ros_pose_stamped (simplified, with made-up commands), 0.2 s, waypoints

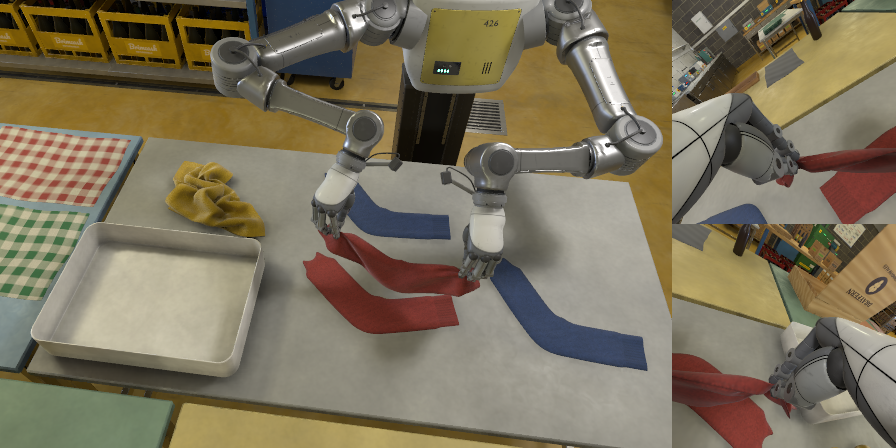R 596 -341 179, 12 -5 -99, 79 -60 13, 0, tips 17 43 135, 25 53 135, 5 52 135, -11 51 132. L 702 -64 180, 13 -5 -99, -99 7 -13, 0, tips 17 -42 135, 26 -54 136, 8 -54 136, -11 -52 132. Base. Camera 1275 -343 1065, -62 1 -79, 0 100 1
right_pose: {position: {x: 0.5960, y: -0.3410, z: 0.1794}, orientation: {x: 0.895, y: 0.441, z: 0.044, w: 0.052}}
right_gripper: {position: 0.0000}
right_thumb: {thumb_x: 0.0172, thumb_y: 0.0426, thumb_z: 0.1349}
right_index: {index_x: 0.0255, index_y: 0.0531, index_z: 0.1354}
right_middle: {middle_x: 0.0045, middle_y: 0.0515, middle_z: 0.1352}
right_ring: {ring_x: -0.0111, ring_y: 0.0514, ring_z: 0.1316}
left_pose: {position: {x: 0.7023, y: -0.0637, z: 0.1802}, orientation: {x: -0.681, y: 0.730, z: -0.061, w: 0.030}}
left_gripper: {position: 0.0000}
left_thumb: {thumb_x: 0.0170, thumb_y: -0.0418, thumb_z: 0.1353}
left_index: {index_x: 0.0262, index_y: -0.0535, index_z: 0.1356}
left_middle: {middle_x: 0.0082, middle_y: -0.0539, middle_z: 0.1361}
left_ring: {ring_x: -0.0110, ring_y: -0.0516, ring_z: 0.1316}
base: {forward: 0.0000, left: 0.0000, turn_left: 0.000}

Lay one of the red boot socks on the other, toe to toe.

right_pose: {position: {x: 0.5899, y: -0.3727, z: 0.1801}, orientation: {x: 0.897, y: 0.437, z: 0.043, w: 0.055}}
right_thumb: {thumb_x: 0.0219, thumb_y: 0.0802, thumb_z: 0.1153}
right_index: {index_x: 0.0189, index_y: 0.0324, index_z: 0.1255}
right_middle: {middle_x: 0.0054, middle_y: 0.0404, middle_z: 0.1299}
right_ring: {ring_x: -0.0111, ring_y: 0.0520, ring_z: 0.1316}
left_pose: {position: {x: 0.7044, y: -0.0965, z: 0.1812}, orientation: {x: -0.671, y: 0.738, z: -0.066, w: 0.029}}
left_thumb: {thumb_x: 0.0215, thumb_y: -0.0802, thumb_z: 0.1155}
left_index: {index_x: 0.0184, index_y: -0.0318, index_z: 0.1252}
left_middle: {middle_x: 0.0059, middle_y: -0.0423, middle_z: 0.1296}
left_ring: {ring_x: -0.0110, ring_y: -0.0521, ring_z: 0.1316}
base: {forward: -0.0003, left: 0.0001, turn_left: 0.000}
